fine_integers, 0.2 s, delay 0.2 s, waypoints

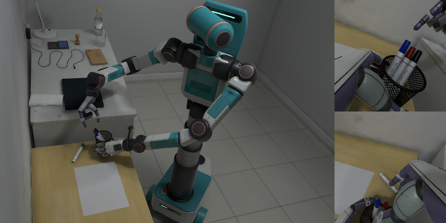R 404 -433 181, 16 59 -79, 68 -64 -35, 31, tips 15 13 122, 15 82 123, 6 37 87, -8 32 79, -18 32 71. L 379 -369 57, -37 -79 -49, -90 43 0, 93, tips 15 10 122, 21 -103 119, 4 -105 123, -13 -106 119, -28 -102 98. Camera 1488 370 1267, -76 -28 -59, -44 89 13
40423,-43325,18139,-23940,-8902,-5093,3104,1497,1307,12190,1534,8162,12284,587,3659,8685,-836,3169,7876,-1809,3217,7090,37916,-36905,5670,11587,-18257,6738,9310,1501,970,12203,2124,-10341,11905,399,-10495,12289,-1254,-10559,11938,-2836,-10152,9841

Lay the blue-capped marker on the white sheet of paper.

40316,-43327,17809,-23648,-9063,-5563,2458,1494,1562,12200,1542,7135,12230,584,3660,8678,-838,3114,7698,-1738,3221,6993,37620,-37687,5611,11686,-18288,6739,9310,1500,971,12203,2124,-10341,11905,399,-10495,12289,-1254,-10559,11938,-2836,-10152,9841
